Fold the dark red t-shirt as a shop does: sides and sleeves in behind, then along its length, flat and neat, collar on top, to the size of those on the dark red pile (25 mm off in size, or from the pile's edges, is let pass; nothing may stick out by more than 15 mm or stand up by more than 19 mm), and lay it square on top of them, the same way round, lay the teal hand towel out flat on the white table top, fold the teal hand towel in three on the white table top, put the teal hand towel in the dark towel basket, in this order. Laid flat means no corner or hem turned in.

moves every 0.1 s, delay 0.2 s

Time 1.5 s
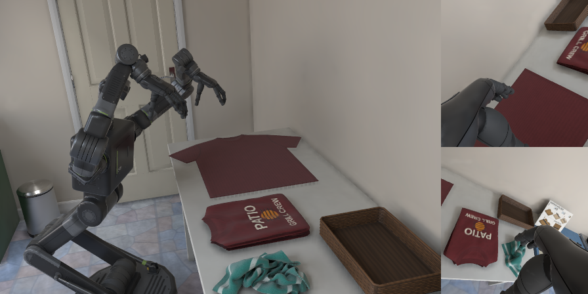C523 R448605570502600499598498482096t515488623i521606624m504606625r487607622l472604602e390618536 L479630680502600500402502518096t515512623i521394624m504394625r487393622l472396602e442629748

R500478500500500500500e499478503 L500478501e498482497
R500476500e499477504 L499477501500500501500e498482496
R500479500e499479503 L500480500e498483497
R501480500500500501500e499480503 L500480500e499484496
R501481500e499481503 L500480500e499485496
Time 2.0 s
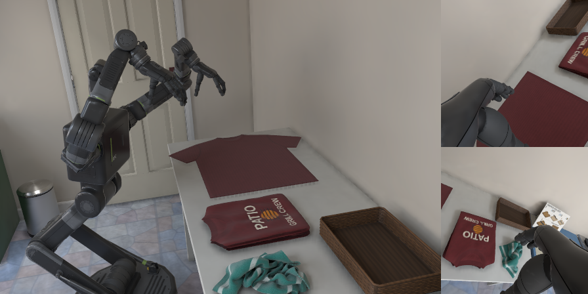C523 R448593570501600500598499482096t515488623i521606624m504606625r487607622l472604602e388604538 L479618680501600500402501518096t515512623i521394624m504394625r487393622l472396602e441617746

R500482501e500482502 L500482500e500487496
R500483501e499484500 L500484500e501488497
R500485500e499485499 L500486500e501490497
R500491500e501492499 L500492501e503497496
R500497500 Le504504496
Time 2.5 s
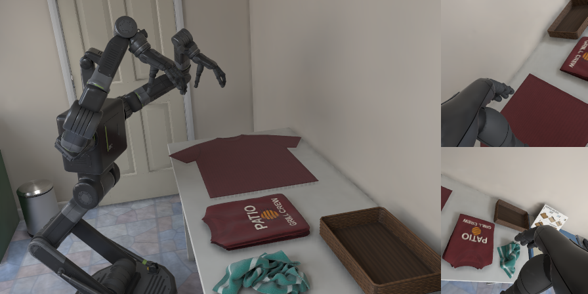C523 R449585570500600500598500482096t515488623i521606624m504606625r487607622l472604602e388597539 L480610680501600500402500518096t515512623i521394624m504394625r487393622l472396602e441612744

L500499500500500501500
hold
R498498501
hold
R498498501 B500502502
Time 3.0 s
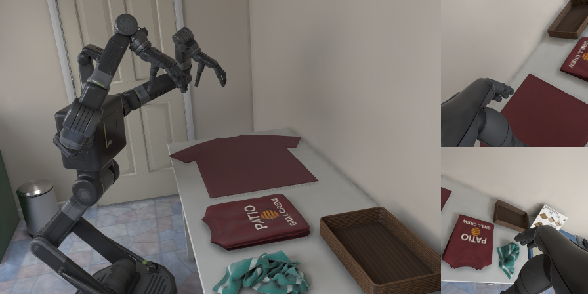C523 R450585570500600500598500482096t515488623i521606624m504606625r487607622l472604602e389595538 L481609680499600500402499518096t515512623i521394624m504394625r487393622l472396602e442612743

B503509510
B506522524
B510536539
B512547551
R502497509499500501500 B514555560
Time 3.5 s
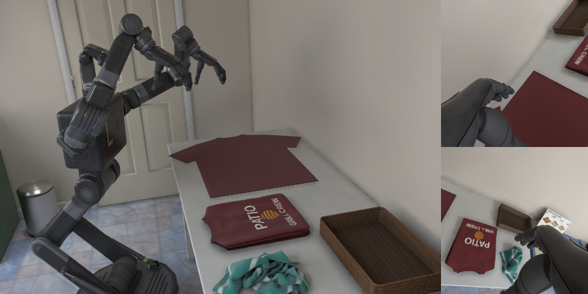C523 R458585582501600501599499488096t515488623i521606624m504606625r487607622l472604602e400595549 L481609694500600501401500512096t515512623i521394624m504394625r487393622l472396602e440612756

B514559564
B514557561
R495499494 B513553557
B511545548
B508533536
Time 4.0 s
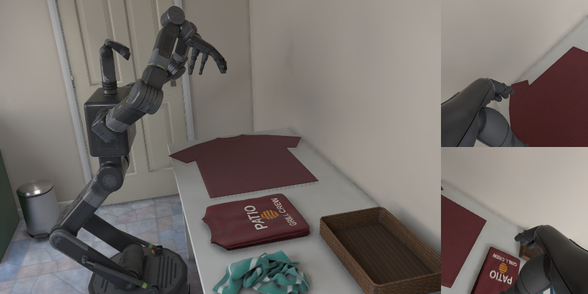C523 R483584638500600499599500511096t515488623i521606624m504606625r487607622l472604602e433595589 L481609752500600500401500490096t515512623i521394624m504394625r487393622l472396602e427611801

B505519522
L499498494
hold
hold
hold
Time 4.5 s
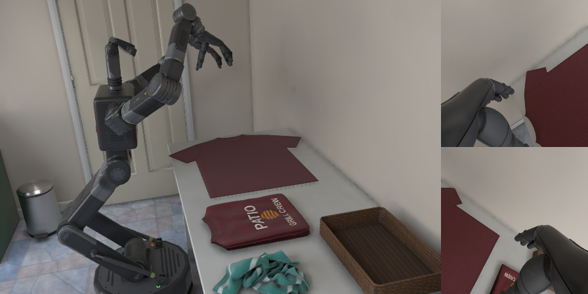C523 R488584656500600499598500518096t515488623i521606624m504606625r487607622l472604602e442595604 L477609770500600500402500482096t515512623i521394624m504394625r487393622l472396602e420611815

hold
hold
hold
hold
hold
